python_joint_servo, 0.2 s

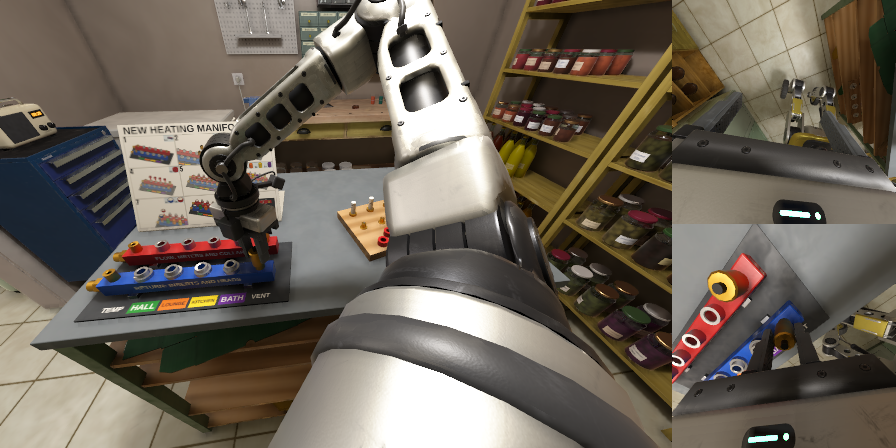R joints -37 132 21 117 -67 56 127, 383 -289 85, 0 0 -100, -100 -7 0, 29. L joints -6 128 38 115 137 -95 43, 305 264 318, 0 0 -100, 0 -100 0, 110. Torso joints 381. Base. Head -62 38. Camera 80 -76 426, 37 -69 -62, -88 -47 0
right.servo_j([-0.649, 2.312, 0.371, 2.042, -1.176, 0.984, 2.225])
right.gripper.move(0.029)
left.servo_j([-0.109, 2.238, 0.660, 2.010, 2.384, -1.664, 0.749])
left.gripper.move(0.110)
torso.move(0.381)
base.move(0.000, 0.000, 0.000)
head.move(-1.081, 0.669)

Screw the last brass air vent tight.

right.servo_j([-0.649, 2.312, 0.370, 2.043, -1.179, 0.976, 2.233])
right.gripper.move(0.038)
